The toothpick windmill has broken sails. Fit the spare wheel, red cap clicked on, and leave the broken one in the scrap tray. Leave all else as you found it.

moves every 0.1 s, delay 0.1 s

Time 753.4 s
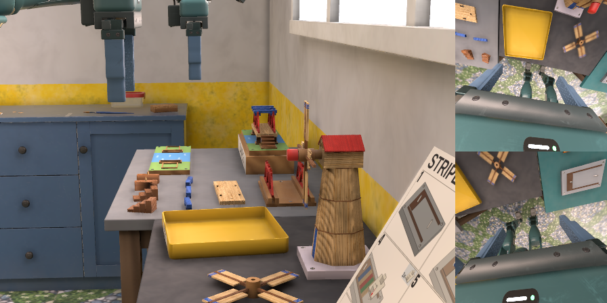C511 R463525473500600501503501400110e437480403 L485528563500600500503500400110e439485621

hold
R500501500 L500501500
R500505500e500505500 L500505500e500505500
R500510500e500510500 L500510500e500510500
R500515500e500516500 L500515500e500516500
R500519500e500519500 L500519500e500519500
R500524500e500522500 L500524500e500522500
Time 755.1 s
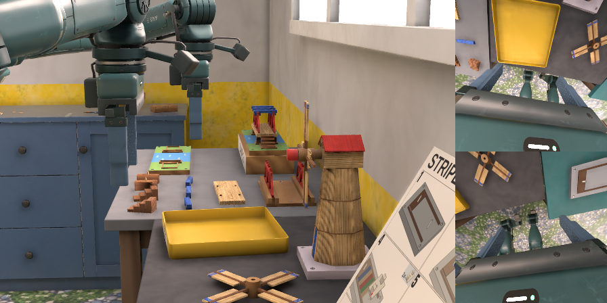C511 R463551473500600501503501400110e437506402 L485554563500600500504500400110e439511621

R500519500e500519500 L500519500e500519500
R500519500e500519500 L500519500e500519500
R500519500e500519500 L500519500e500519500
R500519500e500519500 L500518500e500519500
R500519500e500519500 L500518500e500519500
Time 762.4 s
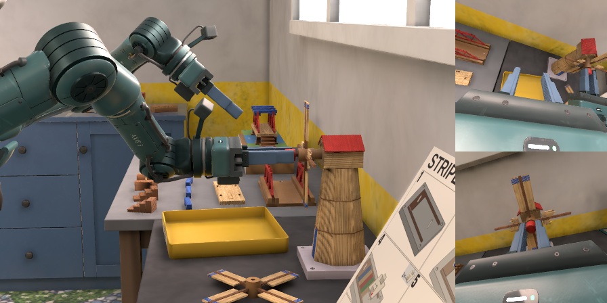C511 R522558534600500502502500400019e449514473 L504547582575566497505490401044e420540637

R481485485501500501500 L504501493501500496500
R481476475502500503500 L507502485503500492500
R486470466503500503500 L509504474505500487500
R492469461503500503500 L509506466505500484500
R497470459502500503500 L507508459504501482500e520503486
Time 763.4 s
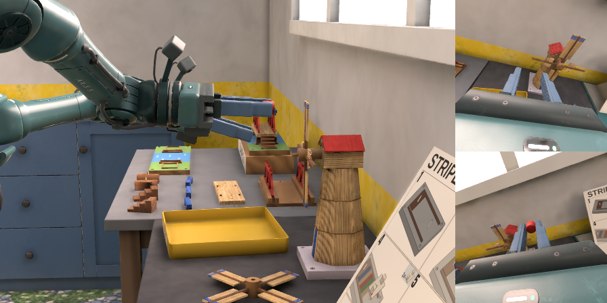C511 R513533503600507503502507400019e434496437 L509553553596528501502498400041e436546624

R503471458503500502500e478505455 L506505477501500491500e511445474
R502473460502500502500e482512457 L507505481501500492500e506429466
R501478468501500502500e485511467 L510506483501500493500e504431454
R500484478501500501500e490509477 L512507484501499493500e504443445
R500491488e495506488 L514506484501499492500e505460444
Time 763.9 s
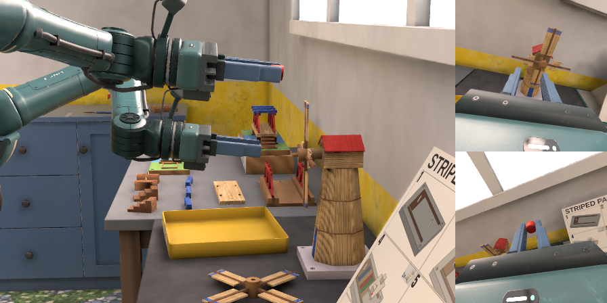C511 R514518482599511503502511401019e422499416 L513556540599510501501499400041e442521607

Re499503495 L514505485501500493500e505476450
L509503490501500496500e503489470
Le501496489
hold
hold
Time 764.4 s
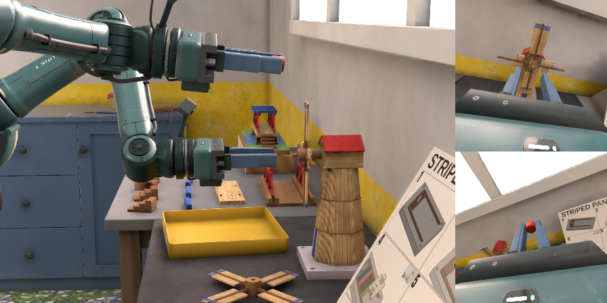C511 R514516479599511503502511401019e421501412 L518558534600500502502500400041e443509587

L509499499500500500495
L518498498
L522498498
L519499498
L516500499
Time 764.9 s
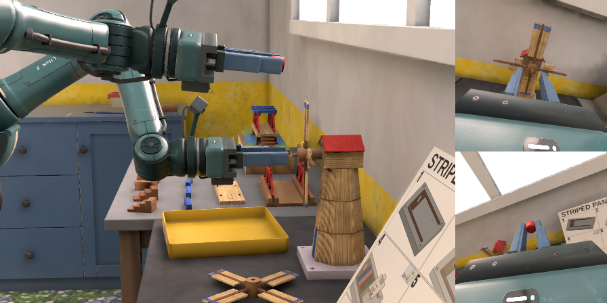C511 R514516479599511503502511401019e421500412 L524557533600500502502500400036e444511586

L513500500e501501496
L508500501
hold
hold
L500500500500500500464
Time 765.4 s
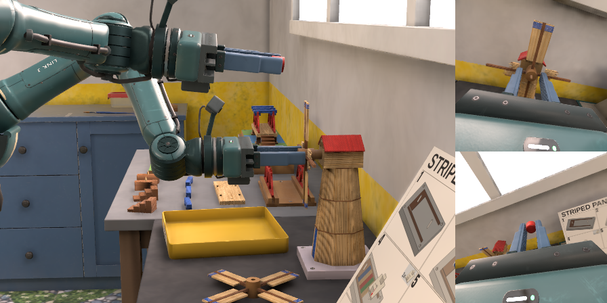C511 R514516479599511503502511401019e421501413 L530557533600500502502500400036e445512584

hold
hold
hold
hold
hold
